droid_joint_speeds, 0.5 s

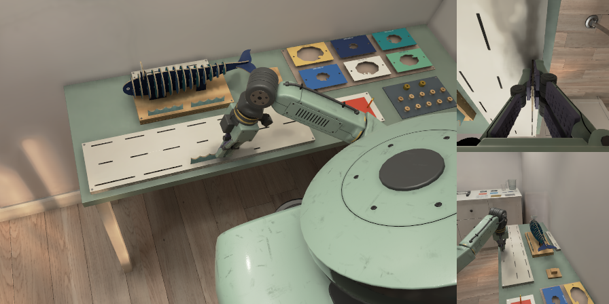R joints 73 85 -77 131 104 -89 -31, 579 9 31, 0 28 -96, -100 0 0, 2. Torso joints 553. Base. Camera 48 266 971, 47 -24 -85, -31 -94 9

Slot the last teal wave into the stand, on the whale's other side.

[-0.24, 0.21, 0.24, -0.40, 0.24, -0.15, -0.06, 1.00, 0.008, 0.000, 0.000, 0.000]
